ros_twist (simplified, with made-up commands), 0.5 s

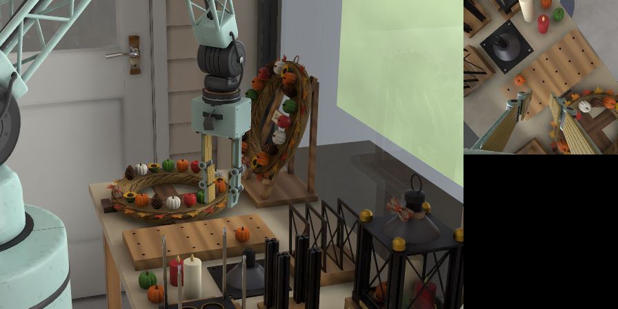R 523 -560 122, 1 0 -100, 72 69 1, 49. Base. Camera -1123 -53 858, 89 -29 -35, -31 -95 1

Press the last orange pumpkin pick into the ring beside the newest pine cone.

twist: {linear: {x: -0.133, y: -0.055, z: -0.042}, angular: {x: 0.00, y: 0.00, z: 0.00}}
gripper: {position: 0.049}
cmd_vel: {linear: {x: 0.000, y: 0.000}, angular: {z: 0.000}}
